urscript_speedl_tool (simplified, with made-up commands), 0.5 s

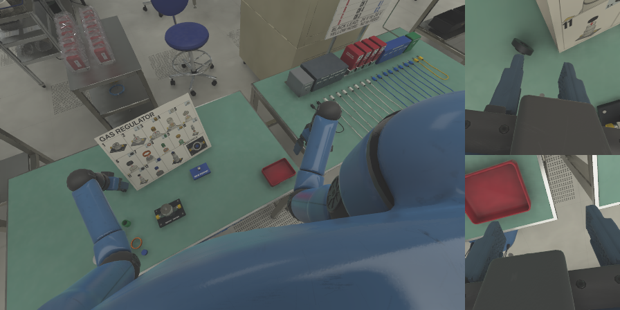R 321 739 453, 0 100 0, 92 0 39, 94. L -482 815 305, 0 96 28, 100 0 -1, 42. Base. Camera 916, 0 87 49, 100 0 0

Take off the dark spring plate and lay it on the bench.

right: speedl(in_tool([0.000, 0.000, 0.000, 0.00, 0.00, 0.00]), a=5)
right: rq_move(0)
left: speedl(in_tool([0.001, -0.059, 0.033, -0.17, 0.50, 0.37]), a=5)
left: rq_move(121)
set_base([0.000, 0.000, 0.000])
